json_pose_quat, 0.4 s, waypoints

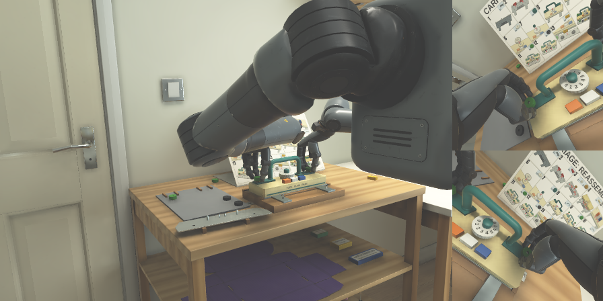R 635 -238 76, -1 -2 -100, 100 7 -2, 21, tips 18 28 123, 25 66 124, 6 66 124, -14 43 56. L 635 -33 80, 1 0 -100, -100 -2 -1, 24, tips 16 -26 123, 25 -66 124, 6 -67 124, -14 -43 57. Base. Camera -252 546 356, 87 -46 -18, -47 -88 -4
{"right": {"position": [0.635, -0.238, 0.076], "rotation": [0.001, 0.681, 0.732, -0.011], "gripper": 0.021, "thumb": [0.018, 0.028, 0.123], "index": [0.025, 0.066, 0.124], "middle": [0.006, 0.066, 0.124], "ring": [-0.014, 0.043, 0.056]}, "left": {"position": [0.635, -0.033, 0.080], "rotation": [0.002, -0.715, 0.699, -0.002], "gripper": 0.024, "thumb": [0.016, -0.026, 0.123], "index": [0.025, -0.066, 0.124], "middle": [0.006, -0.067, 0.124], "ring": [-0.014, -0.043, 0.057]}, "base": [0.000, 0.000, 0.000]}

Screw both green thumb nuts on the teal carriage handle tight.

{"right": {"position": [0.635, -0.238, 0.077], "rotation": [-0.002, 0.395, 0.919, -0.005], "gripper": 0.008, "thumb": [0.018, 0.041, 0.120], "index": [0.025, 0.059, 0.123], "middle": [0.006, 0.060, 0.122], "ring": [-0.014, 0.041, 0.065]}, "left": {"position": [0.637, -0.033, 0.080], "rotation": [0.006, -0.910, 0.415, -0.006], "gripper": 0.017, "thumb": [0.017, -0.031, 0.123], "index": [0.025, -0.063, 0.125], "middle": [0.006, -0.062, 0.125], "ring": [-0.014, -0.041, 0.067]}}
